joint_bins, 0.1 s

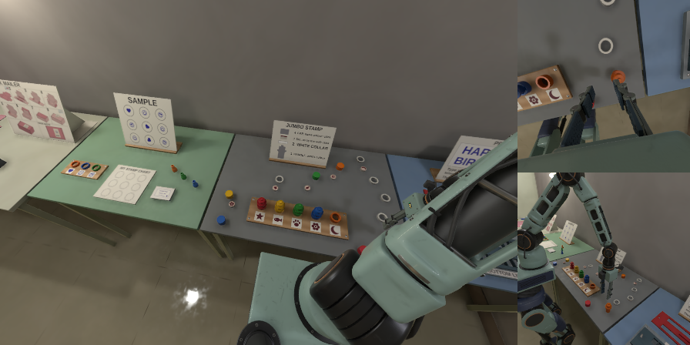R joints 40 34 -7 121 10 26 -55, 313 -293 119, 0 1 -100, 0 -100 -1, 44. Torso joints 405. Base. Camera -9 149 772, 57 11 -81, 19 -98 0

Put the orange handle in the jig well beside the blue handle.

134 133 129 121 128 130 124 81 128 128 128 128
